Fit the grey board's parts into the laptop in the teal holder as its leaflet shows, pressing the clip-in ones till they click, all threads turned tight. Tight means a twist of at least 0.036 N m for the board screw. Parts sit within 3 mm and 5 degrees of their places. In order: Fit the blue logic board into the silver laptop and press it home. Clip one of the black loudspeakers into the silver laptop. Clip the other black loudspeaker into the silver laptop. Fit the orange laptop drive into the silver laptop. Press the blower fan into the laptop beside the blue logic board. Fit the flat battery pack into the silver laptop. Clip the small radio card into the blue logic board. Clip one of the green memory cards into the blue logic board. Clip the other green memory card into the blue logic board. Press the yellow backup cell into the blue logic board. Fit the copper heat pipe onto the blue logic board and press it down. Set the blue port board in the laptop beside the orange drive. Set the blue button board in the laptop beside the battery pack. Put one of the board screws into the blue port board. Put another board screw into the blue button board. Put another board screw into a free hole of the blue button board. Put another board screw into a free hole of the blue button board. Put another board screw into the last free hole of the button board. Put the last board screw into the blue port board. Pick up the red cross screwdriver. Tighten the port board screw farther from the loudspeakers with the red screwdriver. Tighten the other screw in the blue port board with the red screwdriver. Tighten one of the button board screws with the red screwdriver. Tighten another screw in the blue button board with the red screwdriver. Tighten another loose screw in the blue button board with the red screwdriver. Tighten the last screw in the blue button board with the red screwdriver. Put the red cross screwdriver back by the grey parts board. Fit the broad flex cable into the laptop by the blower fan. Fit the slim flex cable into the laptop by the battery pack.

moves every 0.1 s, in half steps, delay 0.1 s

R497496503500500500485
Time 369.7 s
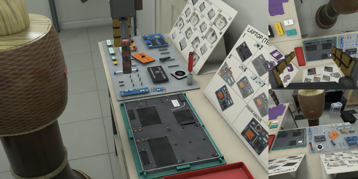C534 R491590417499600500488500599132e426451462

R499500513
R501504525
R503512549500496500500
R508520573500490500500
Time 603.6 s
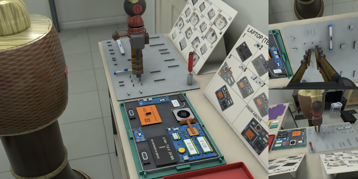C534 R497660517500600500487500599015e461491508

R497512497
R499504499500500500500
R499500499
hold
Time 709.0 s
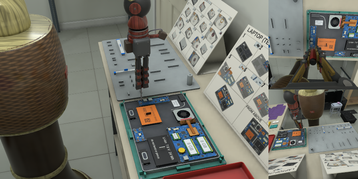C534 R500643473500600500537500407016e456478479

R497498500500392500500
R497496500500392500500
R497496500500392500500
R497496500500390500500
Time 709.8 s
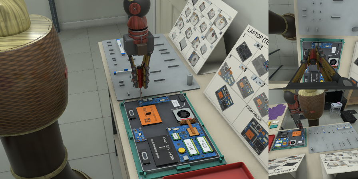C534 R499643473500600500593500537016e456478479

R497498497500392500500
R499498499499390499500
R497498500499390499500
R497496500500390500500
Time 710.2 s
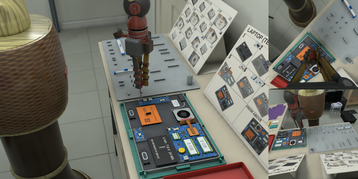C534 R499643473500600500540500592016e456478479

R497496500500390500500
R499496499500390500500
R499498499499392499500
R499498499499392499500
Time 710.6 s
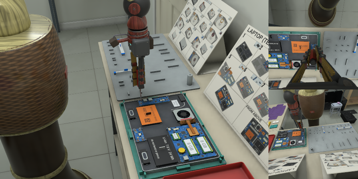C534 R499643473500600500463500593016e456478479

R497496500500390500500
R497496500500390500500
R499496499500390500500
R499498499499390499500
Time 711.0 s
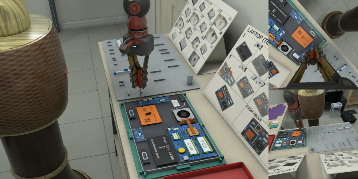C534 R499643473500600500408500540016e456478479

R500496500499398499500
R499496501500434500500
R499496501500474500500
hold
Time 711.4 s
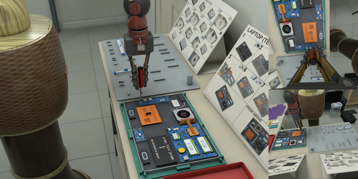C534 R499643473500600500402500483016e456478479

hold
hold
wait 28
R497502497
R496506499
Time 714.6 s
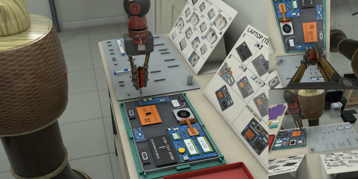C534 R500643473500600500402500482016e456478479

R496506499
R499502499
R499500499
R499498499
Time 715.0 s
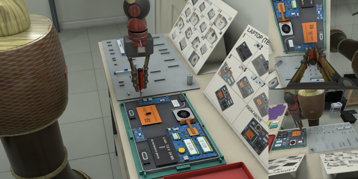C534 R499645472500600500402500482016e457479479

R499498501
hold
R496498502
R494498500
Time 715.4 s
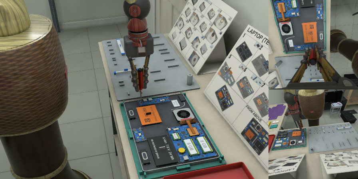C534 R499645472500600500402500482016e457479479

R496498499
R499500499500506500500
R499500499501542501500
R499498499501582501500
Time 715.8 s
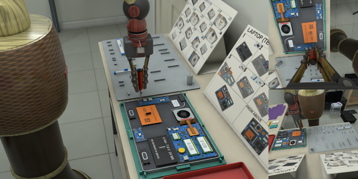C534 R499645472500600500401500487016e457479479

R497498500500604500500
R497498500500610500500
R497498500500610500500
R497498500501610501500
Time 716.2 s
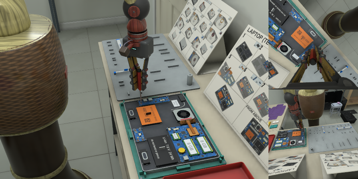C534 R499645472500600500418500557016e457479479

R497498500500608500500
R497498500500608500500
R497498500500610500500
R497498500501610499500
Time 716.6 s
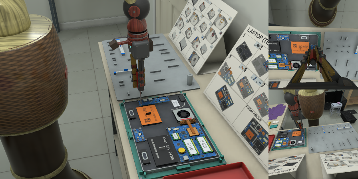C534 R499645473500600500481500598016e457479479

R497498500501610499500
R499498499500610500500
R500498500501608501500
R500498500500608500500
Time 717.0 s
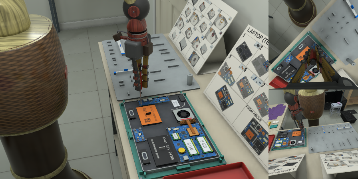C534 R499645473500600500557500582016e457479479

R497498500500610500500
R497498500500610500500
R499498499500608500500
R499498499500608500500
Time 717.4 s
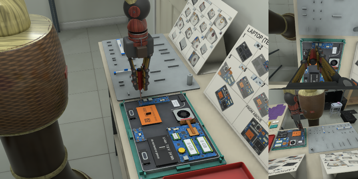C534 R499645473500600500598500519016e458479479

R499498499500610500500
R497498500500610500500
R499498499500608500500
R499498499499608501500
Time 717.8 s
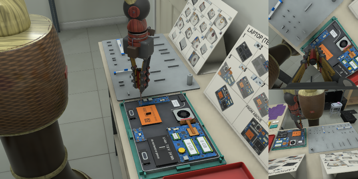C534 R499645473500600501583500444016e458479479

R499498499499610501500
R499496499499602501500
R497490500500566500500
R497484500500520500500
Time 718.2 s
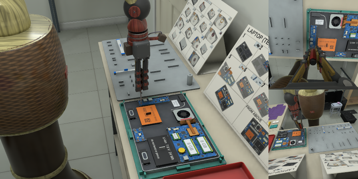C534 R499645473500600500524500403016e458479479

R497484500500460500500
R500490500500416500500
R499496501500394500500
R499498501500392500500
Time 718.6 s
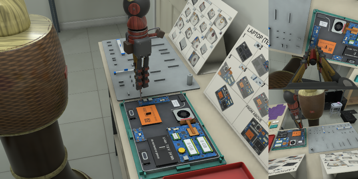C534 R499643473500600500555500417016e457477479

R497498500499392499500
R497496500499392499500
R496496499500390500500
R497496500500390500500
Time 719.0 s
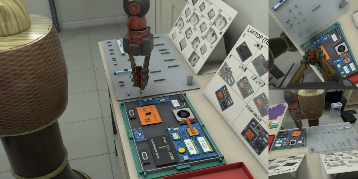C534 R499643473500600500598500480016e456477479

R499498499500390500500
R497498500500390500500
R496498499500392500500
R497496500499392499500
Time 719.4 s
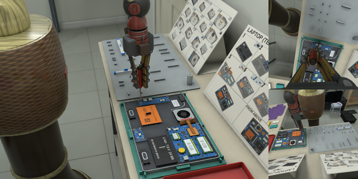C534 R499643473500600500583500555016e456478479

R499496499499390499500
R499496499500390500500
R499498499500390500500
R499498499500390500500
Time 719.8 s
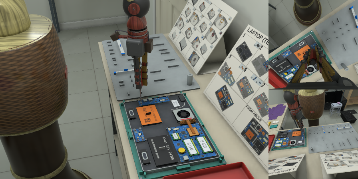C534 R499643473500600500520500598016e456478479

R497498500499390499500
R497496500499392499500
R497496500499392499500
R499496499500390500500
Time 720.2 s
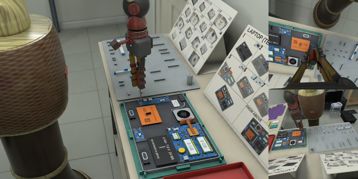C534 R499643473500600500445500584016e456478479

R499496499500390500500
R499496499500390500500
R497498500499390499500
R497498500499398499500
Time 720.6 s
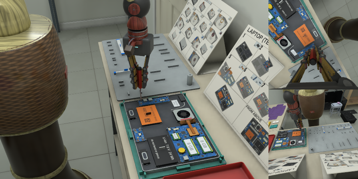C534 R499643472500600500402500520016e456478479

R499496501499434499500
R499496501500474500500
hold
hold
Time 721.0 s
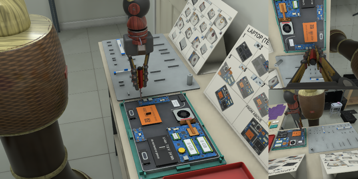C534 R499643473500600500402500481016e456478479

R499496499
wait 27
R497502500
R497508500
hold
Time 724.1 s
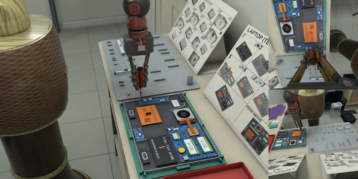C534 R499643472500600500402500481016e456478479

R499502499
hold
R499498499
R500498500
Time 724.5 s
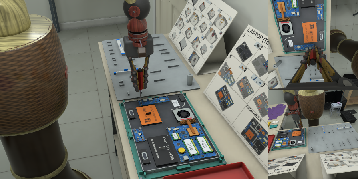C534 R499645472500600500402500481016e457479479

R500498503
R497498503
R494498500
hold
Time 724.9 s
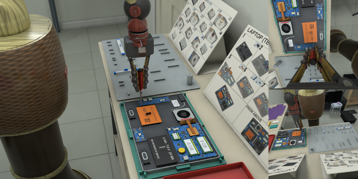C534 R499645473500600500402500481016e457479479

R497500500500506500500
R499500499501542501500
R499498499501582501500
R497498500500606500500
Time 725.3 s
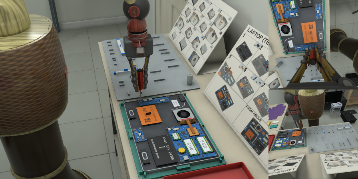C534 R499645472500600500400500492016e457479479

R497498500500610500500
R497498500500610500500
R497498500501610501500
R497498500500610500500
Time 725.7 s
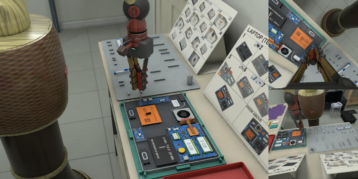C534 R499645472500600500423500564016e457479479

R497498500500610500500
R497498500501610499500
R497498500501610499500
R497498500500610500500
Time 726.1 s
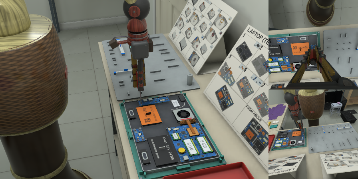C534 R499645473500600500491500600016e457479479

R499498501501610501500
R499498501501610501500
R497498500501610499500
R497498500501610499500
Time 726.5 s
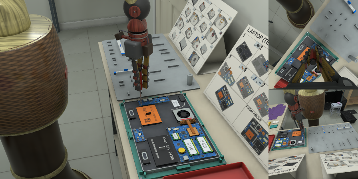C534 R499645473500600500564500576016e458479479

R499498501500610500500
R499498501501608501500
R499498501500608500500
R497498500501610499500
